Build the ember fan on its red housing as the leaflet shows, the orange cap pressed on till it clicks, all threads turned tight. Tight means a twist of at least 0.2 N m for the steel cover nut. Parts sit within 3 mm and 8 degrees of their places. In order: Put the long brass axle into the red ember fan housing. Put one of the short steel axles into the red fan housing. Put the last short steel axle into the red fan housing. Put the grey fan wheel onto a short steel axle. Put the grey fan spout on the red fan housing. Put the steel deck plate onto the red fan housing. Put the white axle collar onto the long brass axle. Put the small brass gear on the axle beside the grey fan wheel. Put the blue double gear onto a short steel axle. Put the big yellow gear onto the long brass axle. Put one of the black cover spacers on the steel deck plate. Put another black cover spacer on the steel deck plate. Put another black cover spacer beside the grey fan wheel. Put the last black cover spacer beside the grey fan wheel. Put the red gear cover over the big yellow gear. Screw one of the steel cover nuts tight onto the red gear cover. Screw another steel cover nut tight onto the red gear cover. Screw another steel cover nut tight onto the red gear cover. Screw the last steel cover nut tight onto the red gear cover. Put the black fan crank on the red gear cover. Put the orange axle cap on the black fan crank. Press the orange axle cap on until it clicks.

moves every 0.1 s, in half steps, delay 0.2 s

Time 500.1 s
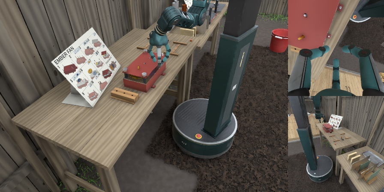C538 R509634488501600493587495452041t500471652i525514652m475514652e561594534

R560484407490466502500
R560484409490466502500
R561484411489464504500
R561486415487464505500
R555486425487470505500
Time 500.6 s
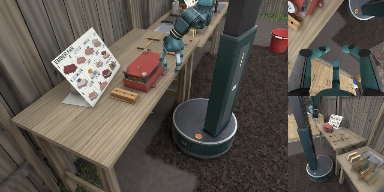C538 R525630463503599485598495483041t500471652i525514652m475514652e568591525

R545490441491476504500
R532494460492482502500
R519496475494490501500
R508498488496496501500
R502498498
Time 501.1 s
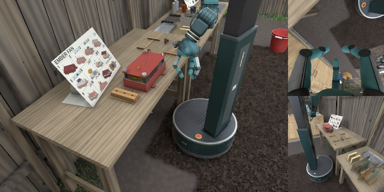C538 R537628446504597478600498506041t500471652i525514652m475514652e572589521

hold
hold
R500500500
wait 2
R500506500
R500512500e500512500
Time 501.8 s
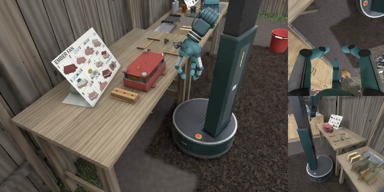C538 R538627446503597477600498507041t500471652i525514652m475514652e572589521

R500520502e500522500
R500526500e500530498
R500532500e500532498
R500538500e500538500
R500542500e500542500
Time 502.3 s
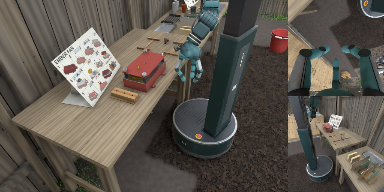C538 R538633445503597477600498507041t500471652i525514652m475514652e572594521

R500550500e500544500
R500552500e500544502
R500546502e500542502
R500540502e500540500
R500538500e500540500
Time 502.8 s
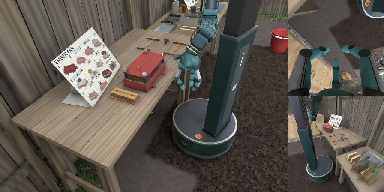C538 R538645445504597477600498507041t500471652i525514652m475514652e572606522

R500540500e500540498
R500540500e500540498
R500538500e500540498
R500540500e500542500
R500540500e500542498
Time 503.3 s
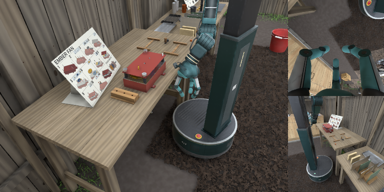C538 R538656446503597477600498507041t500471652i525514652m475514652e572617522

R500542500e500542500
R500540500e500542500
R500544500e500542500
R500544500e500542500
R500542500e500542500
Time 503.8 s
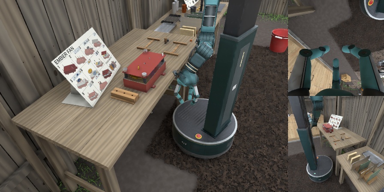C538 R538667445503597477600498507041t500471652i525514652m475514652e572628521

R500538500e500542500
R500538500e500542500
R500542500e500542500
R500544502e500542500
R500542502e500542500
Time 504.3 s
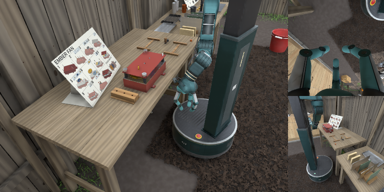C538 R538678445503597477600498507041t500471652i525514652m475514652e572639521

R500540500e500542500
R500542500e500542500
R500542500e500542500
R500540500e500542500
R500542500e500542500
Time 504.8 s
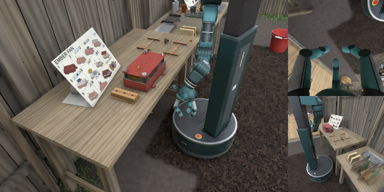C538 R538689446503597477600498507041t500471652i525514652m475514652e572650522

R500540500e500540500
R500542500e500540500
R500538500e500540500
R500540500e500540500
R500540500e500540500
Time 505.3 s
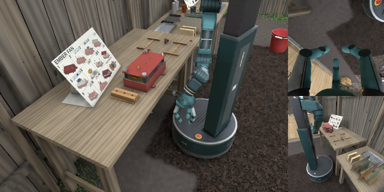C538 R538700445503597477600498507041t500471652i525514652m475514652e572661521

R500540500e500540500
R500540500e500540500
R500538500e500540500
R500540500e500542500
R500540500e500542500
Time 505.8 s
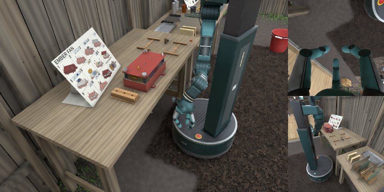C538 R538711445503597477600498507041t500471652i525514652m475514652e572672521

R500542502e500542500
R500540500e500542500
R500538500e500542498
R500532500e500540498
R500526500e500534498
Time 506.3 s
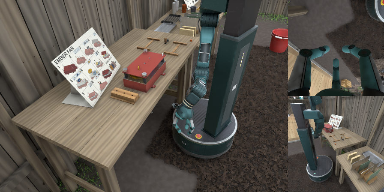C538 R538722445503597477600498507041t500471652i525514652m475514652e572683521

R500518500e500524498
R500512500e500512500
Re500504500
hold
hold
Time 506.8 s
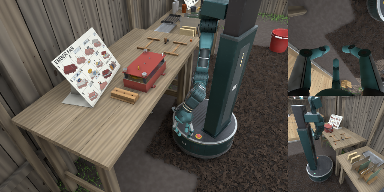C538 R538727445503597477600498507041t500471652i525514652m475514652e572688521

hold
R500504502
R500508502
R500512500e500512500
R500520500e500522498
R500526500e500530498
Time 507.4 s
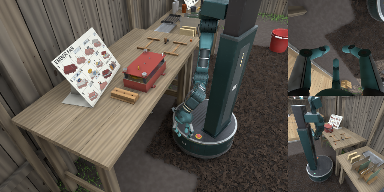C538 R538729446503597477600498507041t500471652i525514652m475514652e572690521

R500532500e500534498
R500538500e500538498
R500546500e500542500
R500552500e500544502
R500552500e500544502
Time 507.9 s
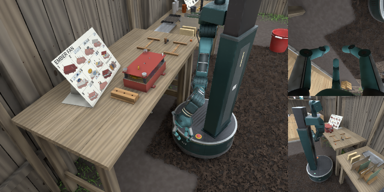C538 R538738446503597477600498507041t500471652i525514652m475514652e572699521

R500546500e500542500
R500542500e500542500
R500540500e500542500
R500540500e500542500
R500542500e500542500
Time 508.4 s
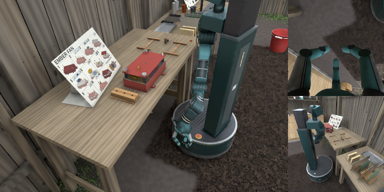C538 R538751446503597477600498507041t500471652i525514652m475514652e572710522

R500540500e500542500
R500542500e500542500
R500540500e500542500
R500544500e500542500
R500542500e500542500
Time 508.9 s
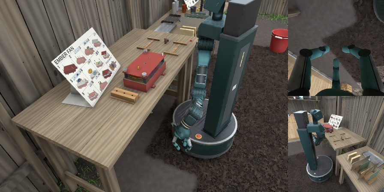C538 R538762446503597477600498507041t500471652i525514652m475514652e572722521

R500540500e500542500
R500538500e500542500
R500544500e500542500
R500544500e500542500
R500542502e500542500
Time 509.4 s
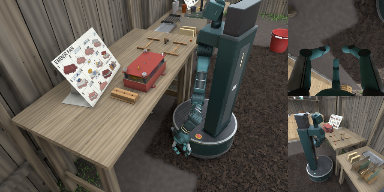C538 R538773445503597477600498507041t500471652i525514652m475514652e572733521

R500538500e500542500
R500542500e500542500
R500542500e500542500
R500542500e500542500
R500542500e500542500
